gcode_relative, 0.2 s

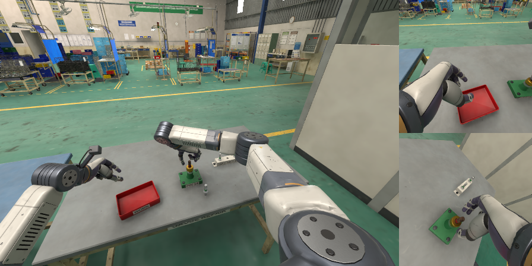R 578 -411 137, 0 1 -100, -22 -98 -1, 47, tips 15 16 124, 24 78 125, 6 78 125, -10 40 67, -22 39 60. L 655 -119 188, -10 -56 -82, -98 18 0, 21, tips 15 -22 124, 15 -72 126, 6 -43 74, -10 -40 67, -21 -39 60. Base. Camera 117 -61 643, 63 -58 -52, -67 -74 0

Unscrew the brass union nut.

T1 G91 G1 X0.3 Y-0.8 Z-16.8 A0.2 B0.0 C-17.6 S41.0
T1 M100 (thumb) 0.1 5.4 -1.0
T1 M100 (index) 0.0 -2.8 -1.0
T1 M100 (middle) 0.0 -3.4 -1.0
T2 G91 G1 X0.0 Y0.0 Z0.0 A0.0 B0.0 C0.0 S21.0
